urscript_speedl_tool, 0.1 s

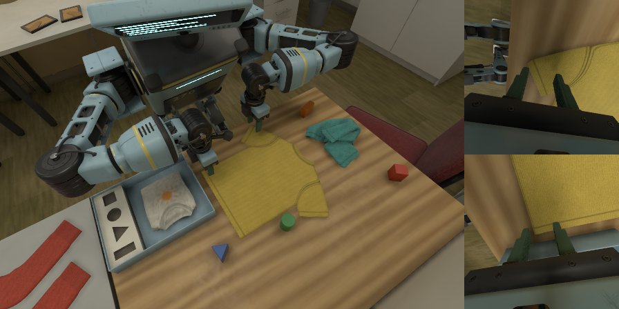R -124 659 399, 0 100 0, 51 0 -86, 39. L 42 661 581, 0 100 1, 52 0 -86, 44. Base. Camera 1456, -5 83 56, 100 6 0

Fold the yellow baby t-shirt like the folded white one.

speedl(in_tool([0.002, 0.000, 0.068, 0.00, 0.00, 0.04]), a=5) # right
rq_move(181) # right
speedl(in_tool([0.001, -0.005, 0.071, 0.00, 0.00, 0.00]), a=5) # left
rq_move(173) # left
set_base([0.000, 0.000, 0.00])
